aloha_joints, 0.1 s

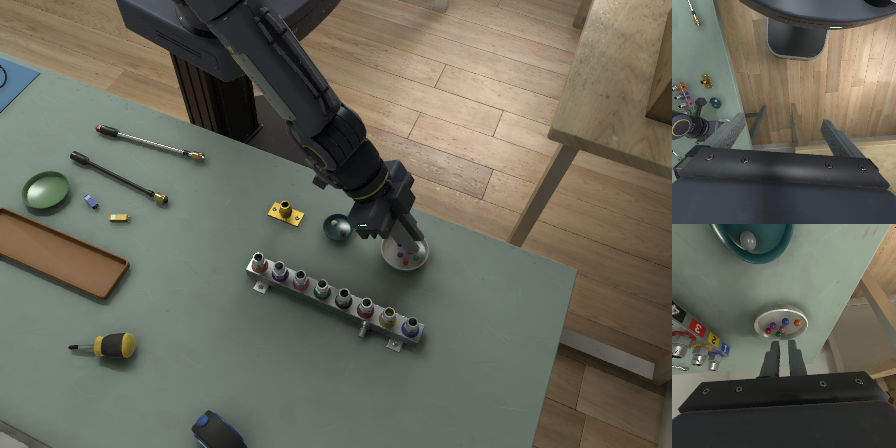R joints 28 43 8 99 -21 0 -20, 586 -331 43, 60 11 -79, -17 98 1, 12. L joints -52 32 -4 79 -11 84 51, 370 -76 334, 0 0 -100, 0 100 0, 110. Torso joints 523. Camera 724 -766 808, -28 44 -85, 83 56 2
[-0.909, 0.564, -0.077, 1.384, -0.192, 1.461, 0.885, 1.00, 0.495, 0.752, 0.139, 1.728, -0.363, -0.002, -0.354, 0.11, 0.523]

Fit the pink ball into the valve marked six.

[-0.909, 0.564, -0.077, 1.383, -0.192, 1.462, 0.885, 1.00, 0.500, 0.778, 0.134, 1.722, -0.368, -0.023, -0.358, 0.11, 0.523]
